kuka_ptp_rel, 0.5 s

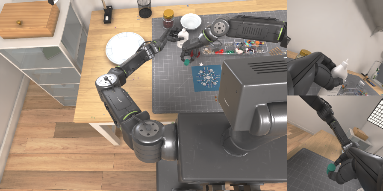R joints 98 24 -105 91 127 -45 -26, 471 54 952, -23 9 -97, 16 99 5, 7, tips 14 26 104, 13 53 105, 6 38 53, -9 36 47, -18 35 42. L joints 64 38 -86 72 26 24 118, 642 64 924, 2 -98 -18, -98 2 -21, 19, tips 13 -21 105, 15 -54 105, 3 -52 105, -11 -49 100, -23 -47 91. Torso joints 676. Camera -49 174 1706, 42 9 -90, 1 -100 -9

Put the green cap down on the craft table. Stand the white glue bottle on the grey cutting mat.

R: PTP_REL {A1 2.54, A2 1.22, A3 -14.70, A4 10.19, A5 -7.02, A6 20.20, A7 23.84}
R: GRIP(0.0)
R: SET_thumb({thumb_x 0.0, thumb_y -1.0, thumb_z 1.0})
L: PTP_REL {A1 -20.67, A2 -15.66, A3 36.43, A4 0.68, A5 -4.66, A6 -23.31, A7 -22.22}
L: GRIP(4.3)
L: SET_thumb({thumb_x -1.2, thumb_y -0.1, thumb_z 0.0})
L: SET_index({index_x 0.6, index_y -5.1, index_z 2.5})
SET_torso({t1 -1.1})
